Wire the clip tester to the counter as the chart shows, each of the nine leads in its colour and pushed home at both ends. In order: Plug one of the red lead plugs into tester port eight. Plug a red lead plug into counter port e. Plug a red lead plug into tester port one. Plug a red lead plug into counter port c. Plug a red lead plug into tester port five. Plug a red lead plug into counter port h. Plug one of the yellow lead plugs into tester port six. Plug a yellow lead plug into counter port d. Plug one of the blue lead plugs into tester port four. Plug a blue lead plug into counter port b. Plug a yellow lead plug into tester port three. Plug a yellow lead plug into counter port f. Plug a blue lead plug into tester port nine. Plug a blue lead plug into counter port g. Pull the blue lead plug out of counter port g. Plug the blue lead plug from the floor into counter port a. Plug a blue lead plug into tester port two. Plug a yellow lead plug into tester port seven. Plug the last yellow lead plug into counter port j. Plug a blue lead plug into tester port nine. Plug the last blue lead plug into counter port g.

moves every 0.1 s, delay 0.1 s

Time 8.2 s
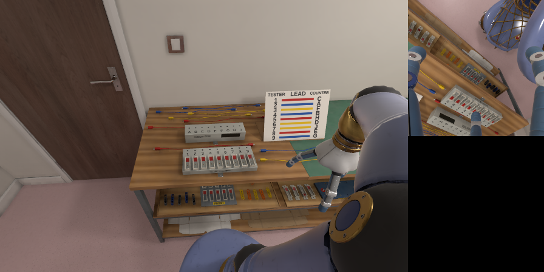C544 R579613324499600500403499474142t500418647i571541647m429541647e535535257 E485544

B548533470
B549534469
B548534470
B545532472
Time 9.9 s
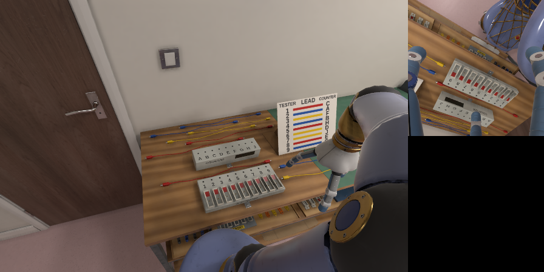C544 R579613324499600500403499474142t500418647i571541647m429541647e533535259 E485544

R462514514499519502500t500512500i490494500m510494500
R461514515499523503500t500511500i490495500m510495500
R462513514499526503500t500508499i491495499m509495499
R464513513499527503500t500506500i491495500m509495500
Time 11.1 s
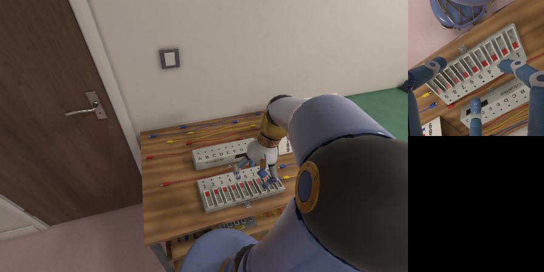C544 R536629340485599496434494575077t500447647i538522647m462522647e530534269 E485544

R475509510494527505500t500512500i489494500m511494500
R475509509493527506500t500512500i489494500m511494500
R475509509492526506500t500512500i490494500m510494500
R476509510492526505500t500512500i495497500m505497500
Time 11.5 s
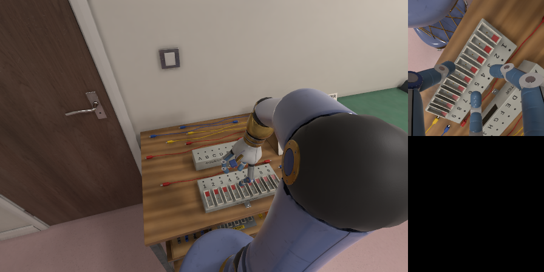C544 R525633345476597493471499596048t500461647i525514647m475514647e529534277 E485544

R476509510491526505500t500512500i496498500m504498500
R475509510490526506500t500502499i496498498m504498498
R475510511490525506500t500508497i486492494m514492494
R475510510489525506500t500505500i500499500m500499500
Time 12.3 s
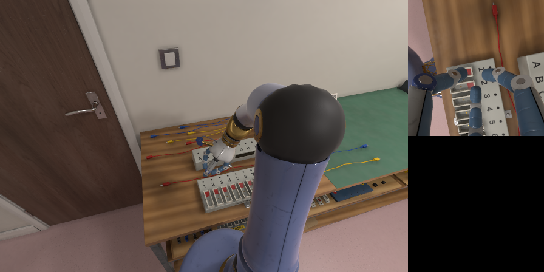C544 R501642353455588488542533584025t500478647i517510646m483510646e527538295 E485544

R471511512485522506500t500501500
R470512512484521506500
R468514512484521506500
R465516513484520506500
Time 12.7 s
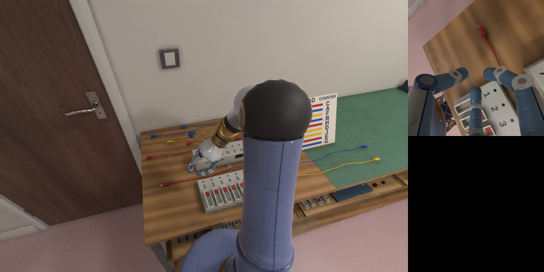C544 R488646358443580484562555556026t500479647i518510647m482510647e524542306 E485544

R464518512485517506500
R466521510486515505500
R473523506491510504500
R481522501496505503500
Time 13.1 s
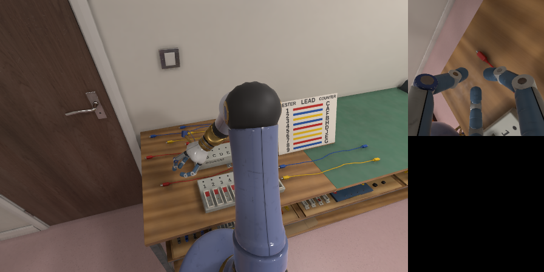C544 R472654363433572482568570523026t500479647i518510647m482510647e520550319 E485544

R491513500499503501500
R498504500
hold
hold
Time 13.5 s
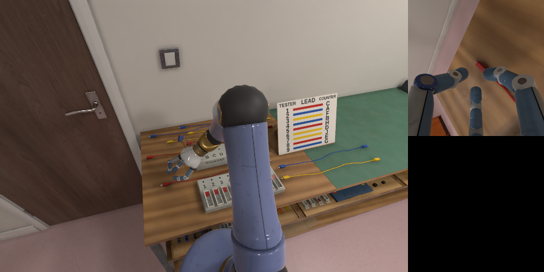C544 R467660364430570483568572516026t500479647i518510647m482510647e518553323 E485544

R490509497500499500500
R480517493
R478521493500499500500
R482521494
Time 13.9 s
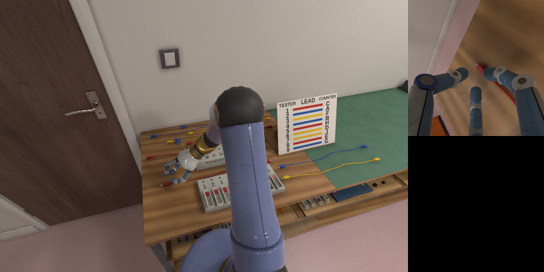C544 R463664362430569482567572517026t500479647i518510647m482510647e516555325 E485544

R488517496
R494513498
R498507499
hold
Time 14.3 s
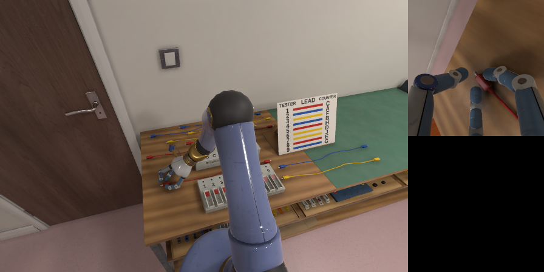C544 R457672360430569481567572517026t500479647i518510647m482510647e513560329 E485544

hold
hold
hold
R500499500
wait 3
Rt500505500i496498500m504498500
hold
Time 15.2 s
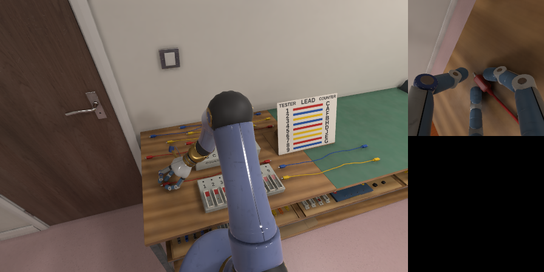C544 R457673360430569482567572517026t500479647i518510647m482510647e513560329 E485544

Rt500505500i495497500m505497500
Rt500505500i495497500m505497500
Rt500505500i495497500m505497500
Rt500505500i499500500m501500500
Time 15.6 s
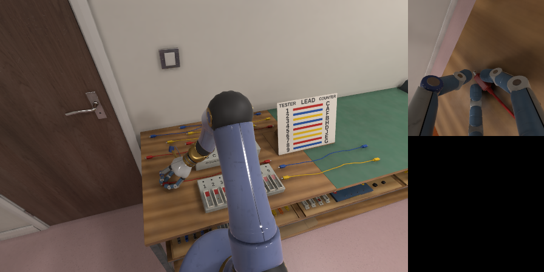C544 R457673360430569482567572517014t500486647i513507647m487507647e513560329 E485544

Rt500505497i492496495m508496495
Rt500511493i483491489m517491489
Rt500515490i476487483m524487483
Rt500514491i473487481m527488481
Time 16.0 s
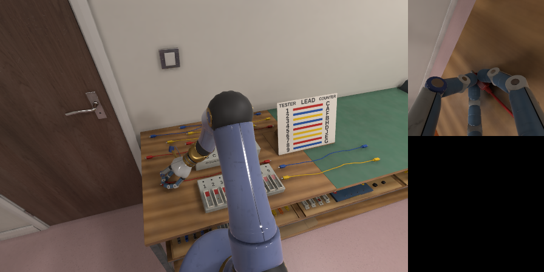C544 R457673360430569482567572517003t500495642i512503645m488502645e513560329 E485544

Rt500512492i471488479m528489480
Rt500510493
Ri473490480
hold
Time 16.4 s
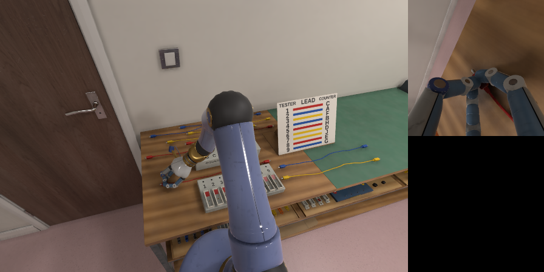C544 R457673360430569482567572517000t500499640i510501645m491498643e513560329 E485544

hold
hold
Ri474489480
hold
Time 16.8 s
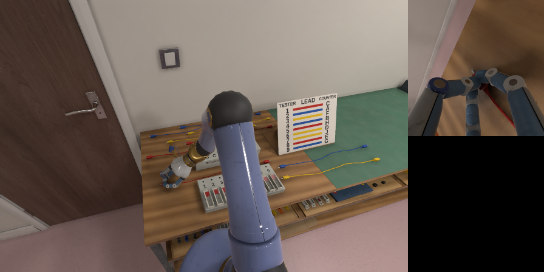C544 R457673360430569482567572517000t500499640i510502645m490498643e513560329 E485544

Rt500505497i478491485m522495487
Rt500499500i486496491m514500493
Rt500493503i494501497m506504498
Rt500489505i499504500m501507501
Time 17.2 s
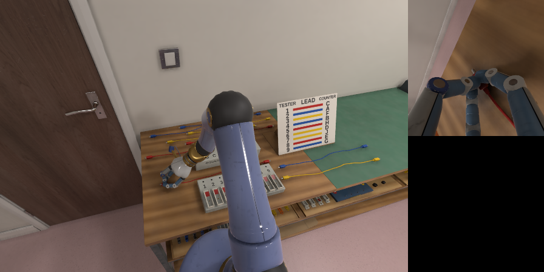C544 R457673360430569482567572517000t500498640i510502644m490498644e513560329 E485544

Rt500491506i503506503m498509503
Rt500491504i500504501m501506501
R500500501t500503498i492497496m509499496
Rt500508495i487493492m514496493
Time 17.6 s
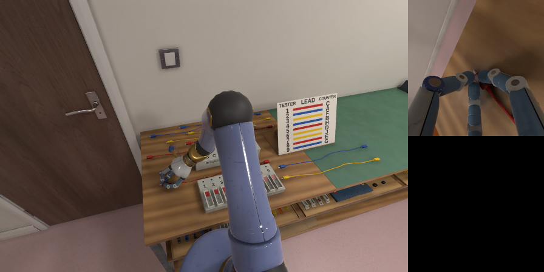C544 R457672360430569482567572517007t500488645i511505646m489503645e513560329 E485544

R500497500t500509496i487493492m514495492
R499488499i485494491m515495491
R496477499t500501500i490498495m510498495
R488467498t500495503i497502500m502503500
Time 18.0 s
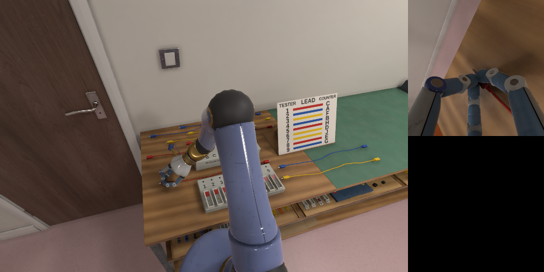C544 R456669360430569482567572517002t500494642i510503645m490502645e513559328 E485544

R476461496
R464459493m503502500
R455460491t500505498i489495494m511496495
R450461490t500514492i479489485m521489485
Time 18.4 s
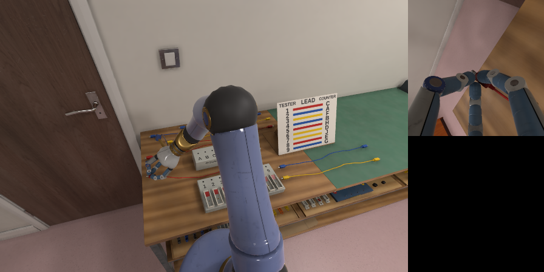C544 R444652358431570482567572517006t500490645i510505646m490505646e511551318 E485544

R449463490t500514491i478489484m522489484
R448464490501500501500t500510493i479491485m522491485
R448463490t500502498i486496492m514496492
R448463490t500496503i494501498m506501498
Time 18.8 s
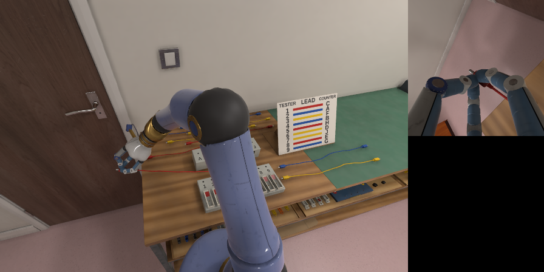C544 R421635353431570481567572518001t500496642i510501645m490501645e505547309 E485544

R447464490t500494503i497503500m503503500
R447464489
R452466486502500501500t500499501i495500498m505500498
R463471479504499502500t500510495i484493490m516493490
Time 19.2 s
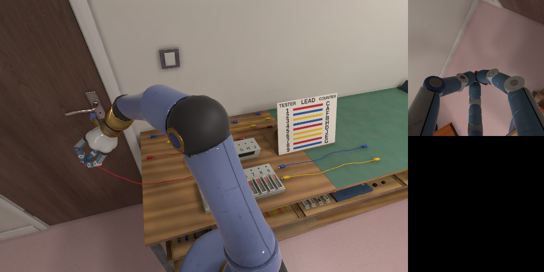C544 R398619348431570481568571519006t500490645i510504646m490504646e498548306 E485544

R480481470505497502500t500518489i475487480m526487480
R505497463506496501500t500516489i473487479m527487479
R526511459507495501500t500509494i478492485m522491485
R539519458508493501500t500502499i485497492m515496492
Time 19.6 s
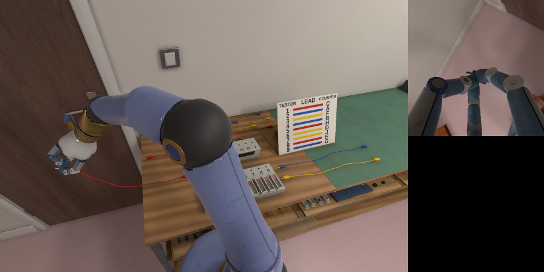C544 R394615334431570484565571528000t500496642i511500645m490502645e497545298 E485544

R544523461510492500500t500496502i493502498m506501497
R546524464511491500500t500493503i498504500m502503500
R549524468512490500500t500500499i490499495m510498495
R553524476513489500500t500510494i480492486m520491486
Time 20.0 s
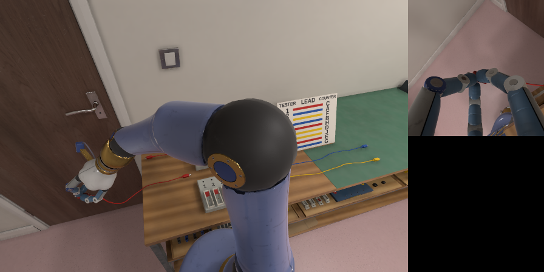C544 R413624317431571487559566546004t500491644i511503646m490504646e511537286 E485544

R555523487515488499500t500518489i472487479m528486478
R555521498516486499500
R552518510516485499500i473488479
R546516523517485499500
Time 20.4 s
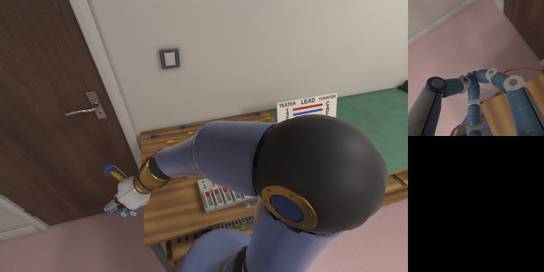C544 R436634314432573492548553570001t500495642i510502645m489502645e522535276 E485544

R541514532518485498500
R539513536518484498500m528488479
R540512536518484498500
R543512533519484498500
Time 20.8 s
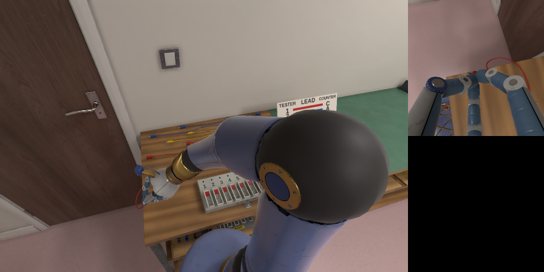C544 R455640327434575497530530591001t500495642i510502645m490502645e524535277 E485544

R544511529520483497500
R545509526520483497500
R545507523520483497500
R545506519520482496500t500513491i474489480m527488479
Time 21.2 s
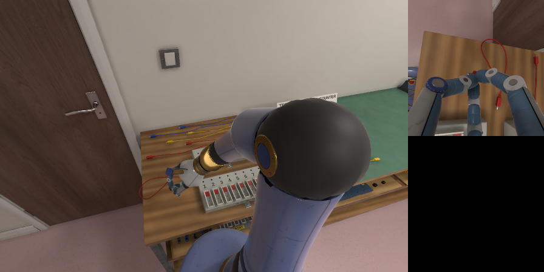C544 R474644340436577504507500600001t500495642i510502645m490502646e525535283 E485544

R543505516520482495500
R541503513520482495500
R539501510520482495500
R536500508519482495500
